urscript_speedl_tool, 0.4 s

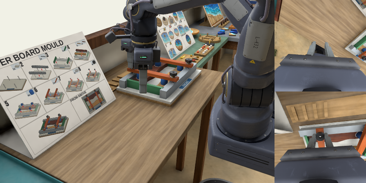R -19 409 1083, 0 100 0, 52 0 86, 29. L 17 323 676, 0 100 0, 2 0 100, 31. Base. Camera 515, 0 45 89, 100 0 0

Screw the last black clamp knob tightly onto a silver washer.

speedl(in_tool([-0.002, 0.000, 0.000, 0.00, 0.00, 1.72]), a=5) # right
rq_move(255) # right
speedl(in_tool([0.000, 0.000, 0.000, 0.00, 0.00, 0.00]), a=5) # left
rq_move(184) # left
set_base([0.000, 0.000, 0.000])
